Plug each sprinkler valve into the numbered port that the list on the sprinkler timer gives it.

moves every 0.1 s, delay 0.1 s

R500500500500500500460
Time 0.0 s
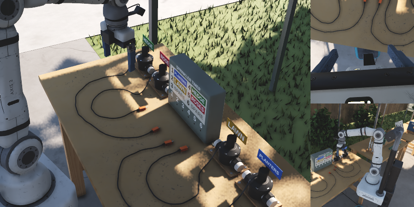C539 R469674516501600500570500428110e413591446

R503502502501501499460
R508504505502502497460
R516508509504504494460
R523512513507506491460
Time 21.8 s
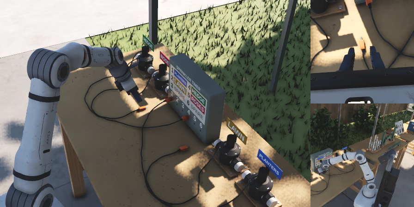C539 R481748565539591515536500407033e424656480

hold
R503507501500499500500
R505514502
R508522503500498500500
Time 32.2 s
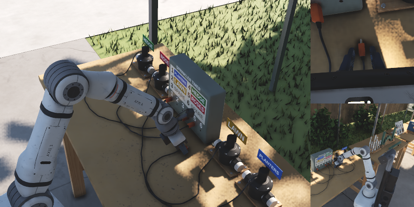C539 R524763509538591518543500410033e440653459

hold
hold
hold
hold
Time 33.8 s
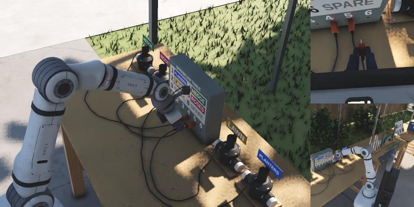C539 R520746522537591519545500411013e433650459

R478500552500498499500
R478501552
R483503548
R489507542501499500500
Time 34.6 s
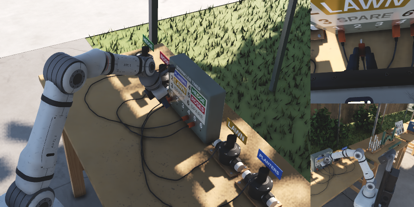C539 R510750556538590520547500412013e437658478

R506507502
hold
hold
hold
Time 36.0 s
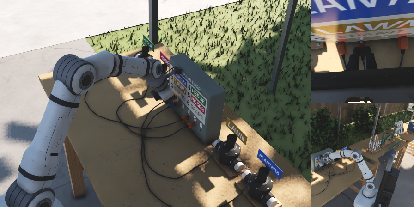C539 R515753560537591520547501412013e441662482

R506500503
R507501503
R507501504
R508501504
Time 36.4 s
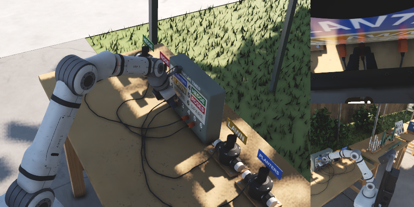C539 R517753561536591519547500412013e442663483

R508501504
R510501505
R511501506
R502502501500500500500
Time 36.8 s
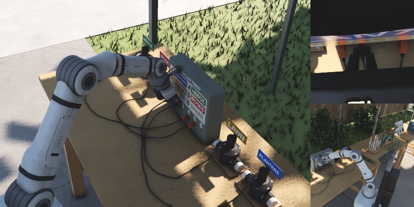C539 R517753561535592518547500412013e443664484

R502501501501500498500
hold
R502501501501500499500
hold
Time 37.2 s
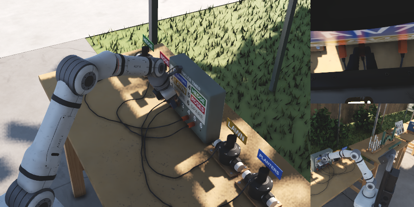C539 R517753561536591519547500412013e443664483

hold
R501500500501500499500
R499500499
hold
hold
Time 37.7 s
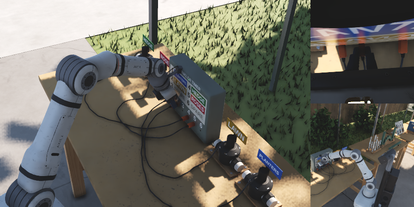C539 R517753561536591520547500412013e442663483

R499500499500500500517
hold
hold
hold
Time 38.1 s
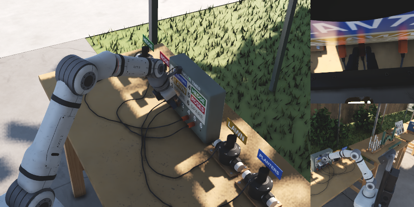C539 R517754560537591520547500412020e442663482

hold
hold
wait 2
R496493498
R492485496
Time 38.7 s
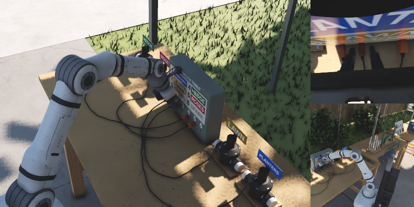C539 R517753560537591520547500412030e442663482

R485474492
R480468489
R474464486
R471464484
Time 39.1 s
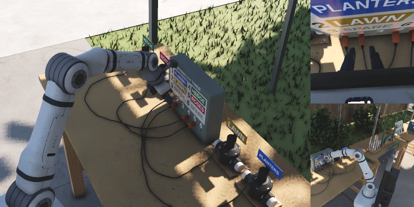C539 R510743557537591520547500412030e437658477

R469467484
R470469485
R474473487
R479477489
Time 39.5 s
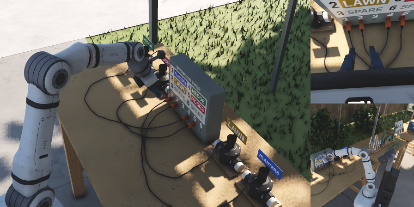C539 R498730551537591520547500412030e427651467

R485484492
R490489494
R495495497
hold
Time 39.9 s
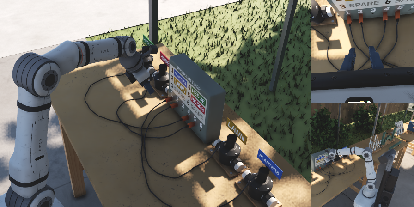C539 R493724548537591520547500412030e421648461

hold
hold
hold
hold
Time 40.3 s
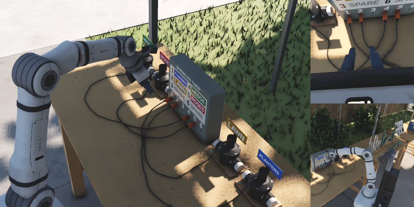C539 R492724547537591520547500412030e421648461

hold
hold
hold
hold
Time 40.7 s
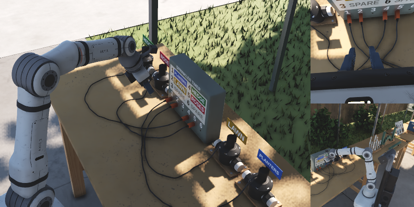C539 R492724548537591520547500412030e421648461

hold
hold
hold
hold
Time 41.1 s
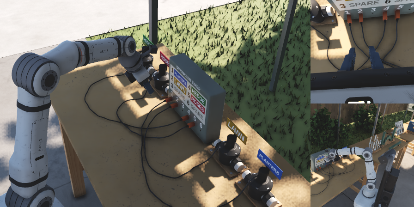C539 R492724548537591520547500412030e421648461

done
